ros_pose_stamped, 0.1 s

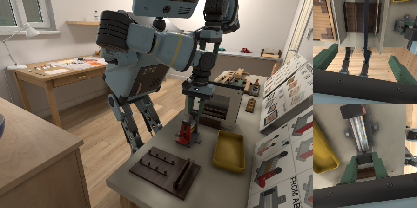R 493 -161 104, 0 0 -100, -98 -22 0, 31. L 432 1 288, 0 0 -100, 0 -100 0, 110. Base. Camera 806 -724 421, -62 66 -42, 72 69 3
right_pose: {position: {x: 0.4929, y: -0.1609, z: 0.1036}, orientation: {x: 0.781, y: -0.624, z: -0.002, w: 0.001}}
right_gripper: {position: 0.0307}
left_pose: {position: {x: 0.4320, y: 0.0005, z: 0.2879}, orientation: {x: 1.000, y: 0.001, z: 0.001, w: 0.000}}
left_gripper: {position: 0.1100}
base: {forward: 0.0000, left: 0.0000, turn_left: 0.000}

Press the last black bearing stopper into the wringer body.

right_pose: {position: {x: 0.4929, y: -0.1610, z: 0.0926}, orientation: {x: 0.781, y: -0.624, z: -0.003, w: 0.002}}
right_gripper: {position: 0.0000}
left_pose: {position: {x: 0.4325, y: 0.0005, z: 0.2878}, orientation: {x: 1.000, y: 0.001, z: 0.000, w: 0.000}}
base: {forward: -0.0001, left: 0.0000, turn_left: 0.000}
